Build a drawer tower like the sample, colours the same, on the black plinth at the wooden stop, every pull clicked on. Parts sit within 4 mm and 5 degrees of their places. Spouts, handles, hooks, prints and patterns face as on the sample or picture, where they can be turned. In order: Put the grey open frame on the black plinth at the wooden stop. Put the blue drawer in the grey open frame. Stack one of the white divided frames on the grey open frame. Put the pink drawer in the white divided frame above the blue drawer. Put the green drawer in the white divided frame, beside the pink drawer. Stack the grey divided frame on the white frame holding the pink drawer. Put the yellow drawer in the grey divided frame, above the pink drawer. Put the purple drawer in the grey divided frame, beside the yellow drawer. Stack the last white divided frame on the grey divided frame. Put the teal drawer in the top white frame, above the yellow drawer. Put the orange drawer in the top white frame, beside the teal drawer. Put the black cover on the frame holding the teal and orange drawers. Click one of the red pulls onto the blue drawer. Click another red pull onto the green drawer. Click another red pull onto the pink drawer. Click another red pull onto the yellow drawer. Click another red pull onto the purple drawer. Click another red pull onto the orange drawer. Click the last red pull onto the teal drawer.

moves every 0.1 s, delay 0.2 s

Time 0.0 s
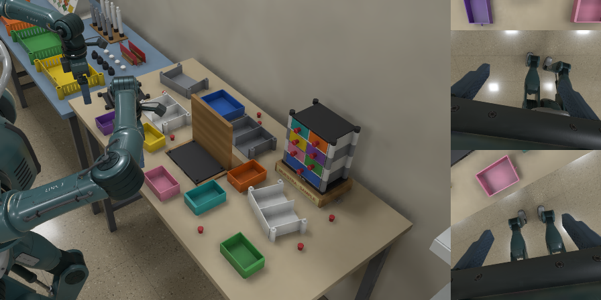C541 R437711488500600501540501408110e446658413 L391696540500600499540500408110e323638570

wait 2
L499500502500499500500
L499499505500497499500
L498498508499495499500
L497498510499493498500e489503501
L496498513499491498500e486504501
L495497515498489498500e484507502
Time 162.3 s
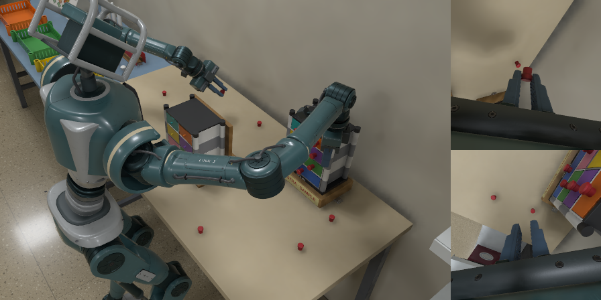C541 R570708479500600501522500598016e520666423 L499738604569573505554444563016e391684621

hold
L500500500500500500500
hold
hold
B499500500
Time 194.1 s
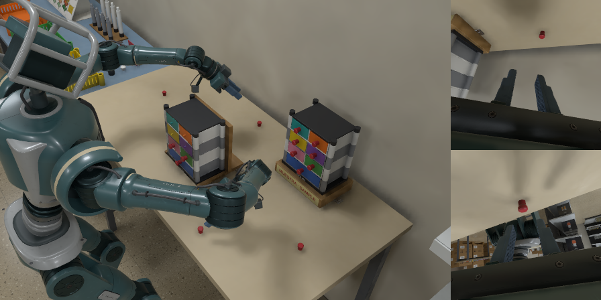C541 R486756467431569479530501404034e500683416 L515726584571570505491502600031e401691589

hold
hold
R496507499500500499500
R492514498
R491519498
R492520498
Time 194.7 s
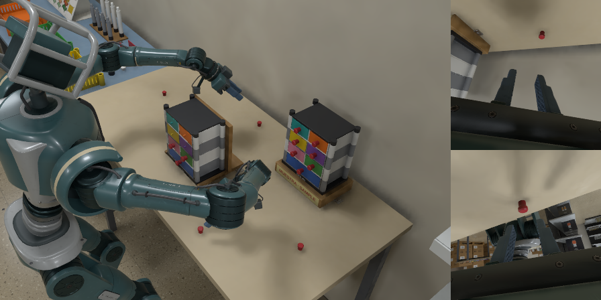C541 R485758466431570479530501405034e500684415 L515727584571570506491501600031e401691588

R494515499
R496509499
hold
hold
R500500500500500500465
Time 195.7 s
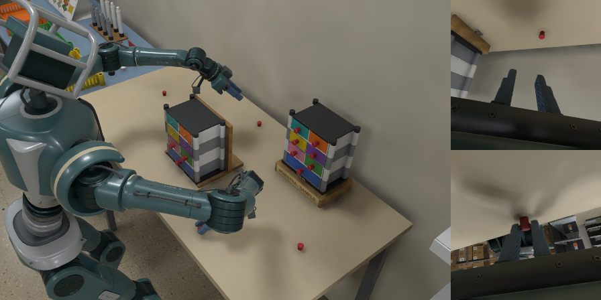C541 R481766465431570479530501404017e501688416 L515727584571570506491501600031e401691588

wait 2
R500499500
R500495500e500495499
R500490500e500493498
R500482500e498490494
R500476500
R500479500
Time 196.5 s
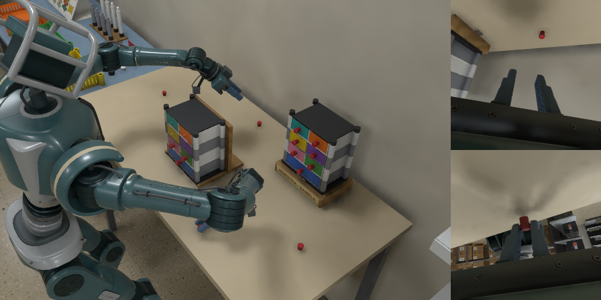C541 R481763465431570479530501405016e501686416 L515727584571570506491501600031e401691588

R500486500
R500493500
hold
hold
R496499505502500497500
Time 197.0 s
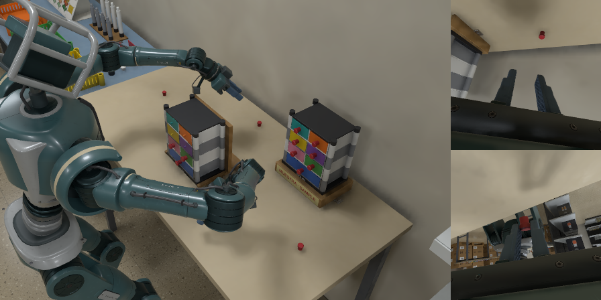C541 R481755465431570479530501404016e500682413 L515727584571570506491501600031e401691588

R491498513505500493500
R484495524510499486500 L500500500
R479493534514498479500e498484497
R475491543518496472500
R474489549519495468500
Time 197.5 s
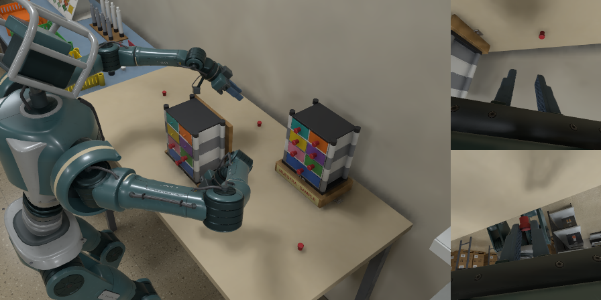C541 R476753473443581487531506405016e499681411 L516727584571570506491501600031e401691588

R475488552518495467500
R475487554518494467500
R475486555516494469500e497469576
R476486555514496471500e487470587
R478486555513497472500
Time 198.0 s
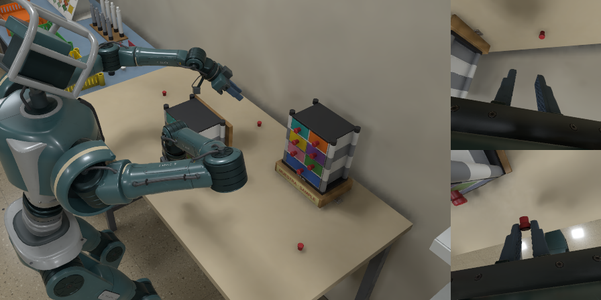C541 R461747500499599515548514413016e500668428 L516727584571570506491501600031e401691588

R479485555512497473500
R483485553510497474500
R488487546509497477500
R497492532506498483500
R504495519504499489500
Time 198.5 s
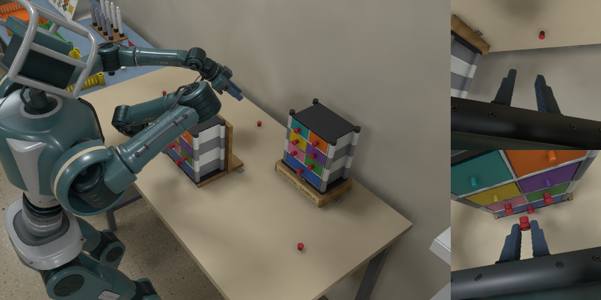C541 R450740529545582537559504419016e484656475 L515727584571570506491501600031e402691588

R505498509502500495500
hold
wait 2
R501501500
R503501501
R504501503499500500500
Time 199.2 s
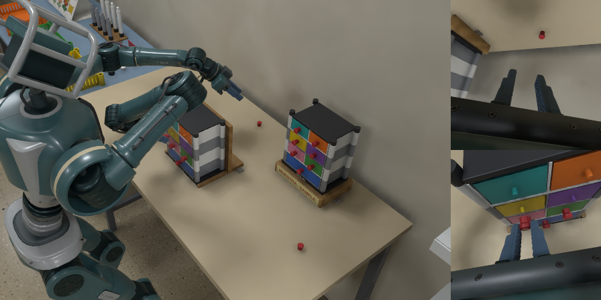C541 R451738537555572541560500420016e475655485 L516727584571570506491501600031e401691588

R504501503
R505500503
R506500504
R505500504
R504500503
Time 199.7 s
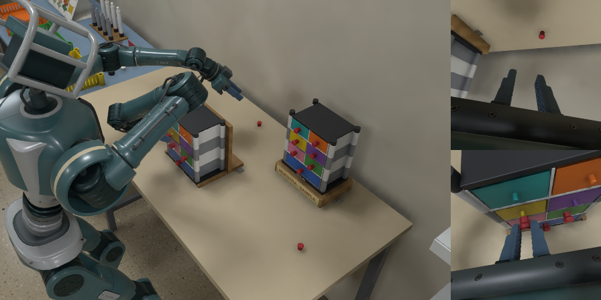C541 R453738538555573541560499420016e476656484 L516727584571570506491501600031e401691588

hold
hold
R503500502
R504500503
R506500504
R507500505
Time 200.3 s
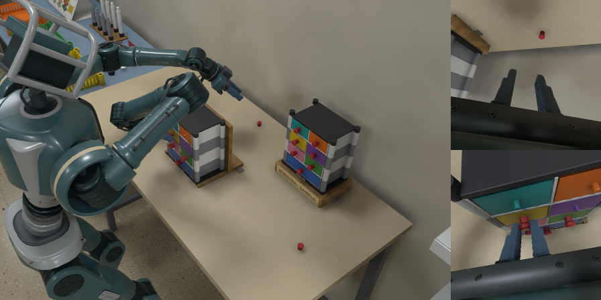C541 R454738539555573541560499420016e477656484 L515727584571570506491501600031e401691588

hold
hold
R506501504
R504501503
R503500502
R502500501
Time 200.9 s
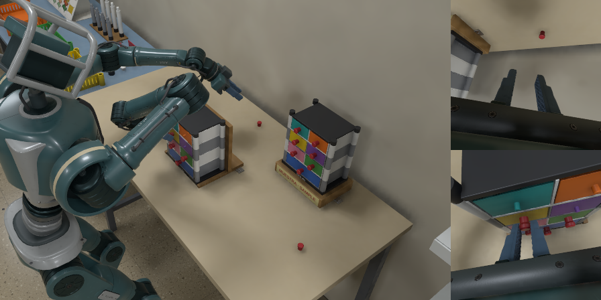C541 R455738539554574540560499420016e477656483 L515726583571570506491501600031e401691588

hold
hold
R502500501501500500515
hold
R500501500500500500500
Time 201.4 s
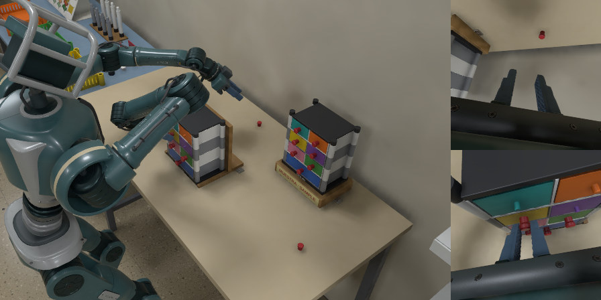C541 R455738539555573541560499420017e477656484 L515727584571570506491501600031e401691588

hold
R497497499
R495492496
R493490492
R492490488499500501500
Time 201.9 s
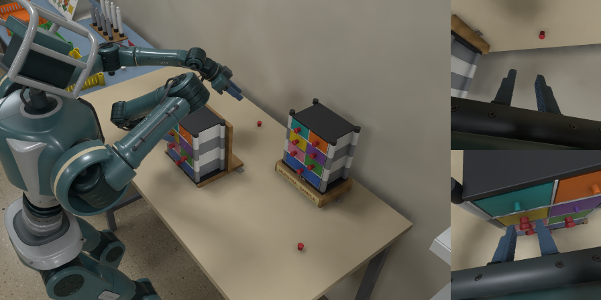C541 R454737539555573541560500420031e477655483 L516727584571570506491501600031e401691588

R496495480497501504500
R503502468495503509500
R510509457495506513500
R516513450494509516500e532505452
R522515448494512517500e532508441
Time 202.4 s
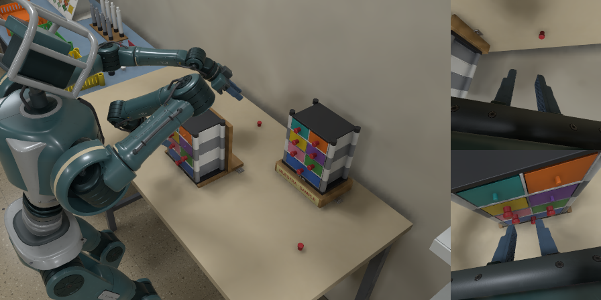C541 R453735527549580536558501418031e481653477 L515727584571570505491501600031e401691588

R527515449494513517500e529512432
R532514454496514515500e523515428
R537512460499515512500e515517426
R542511464503517508500e507521426
R548510470508518504500e499524426
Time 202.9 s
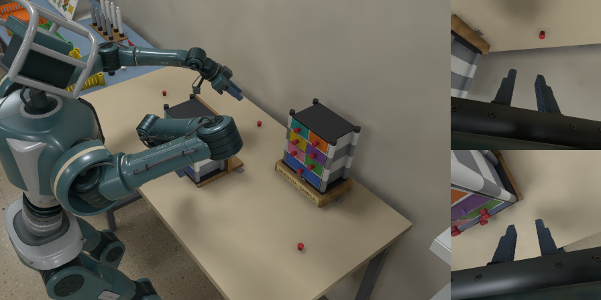C541 R468742501528594519535508407031e497658444 L516727584571570505491501600031e401691588

R552508477515519500500e492535424
R555506483523520495500e483545425
R554503489527519492500e477540436
R549499496528517492500e476531452
R540497500522512493500e483517472
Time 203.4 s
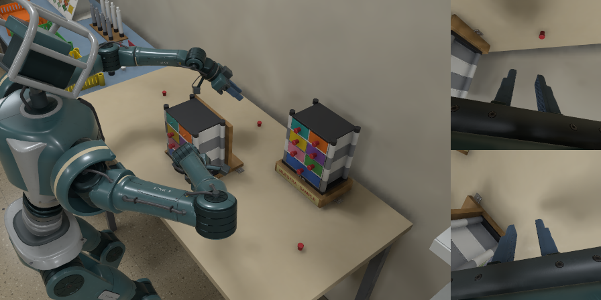C541 R495747488534587535502536407031e495675403 L516727584571570505491501600031e401691588

R527498502511505495500
R515499502504501497500
R506499502
hold
hold
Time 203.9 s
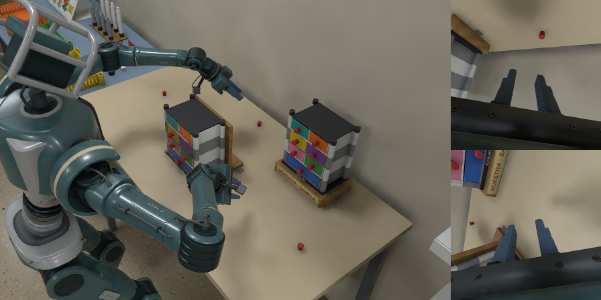C541 R511747488547573550494559420031e488684389 L516727584571570506491501600031e401691588

R500500500
B505500500
B517499500
B532499500
R502502501500500501500 B542499500
B542498500
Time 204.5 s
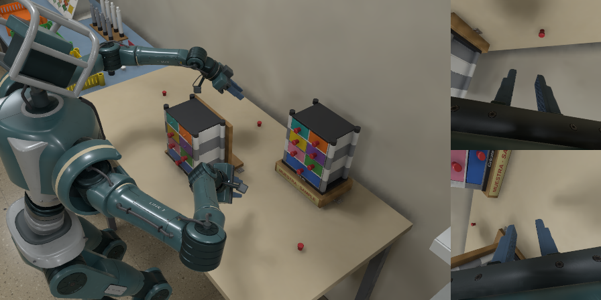C541 R513746490547572550494559420031e491684391 L517726585571570506491501600031e404691590

B532498501
B516499501
hold
hold
hold
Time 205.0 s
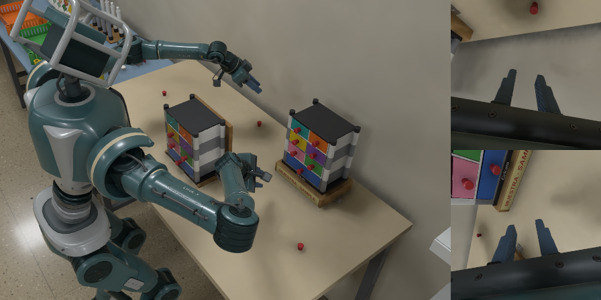C541 R529747501546573550494559420031e506684401 L533727596571570505491501600031e419691600

hold
hold
R500500500
hold
hold
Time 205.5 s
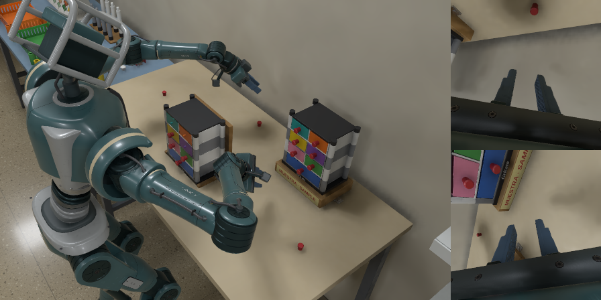C541 R527746500547573550494559420031e505684401 L532727596571570506491501600031e418691600

L500507500
L499517499
L499532498500501499500
L500544497
L502550497
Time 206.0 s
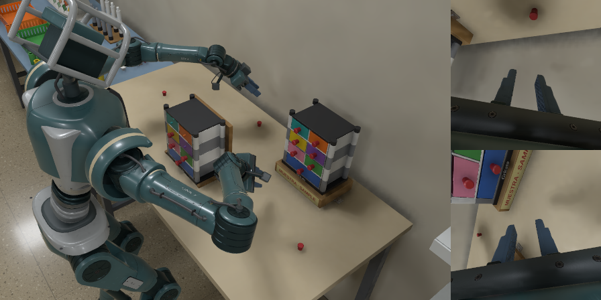C541 R527746500547573550494559420031e505684401 L532732595571570505491501600031e418693600

L504548498
L505535499
L504521500
L503509499
L501503500
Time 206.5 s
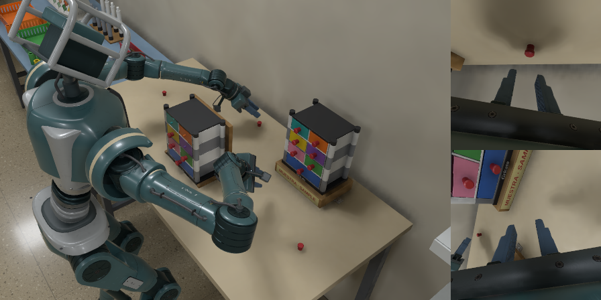C541 R528746500547573550494559420031e505684401 L534754594572569505492502600031e420705596

hold
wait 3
L499500500
L499499500
hold
hold
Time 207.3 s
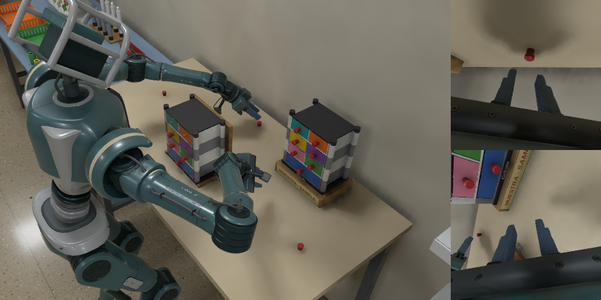C541 R527746500547573550494559420031e505684401 L534756594572569505492502600031e420706595

hold
L502508500501501500500
L504516501
L506521501
L507520501
L506514500
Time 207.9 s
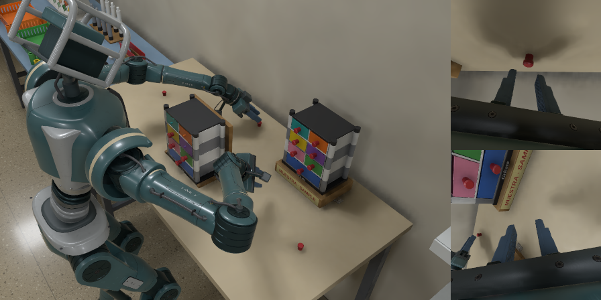C541 R527746500547573550494559420031e505684401 L535760594572569505493501600031e421707594

L504509500
hold
hold
hold
L500500501500500500469
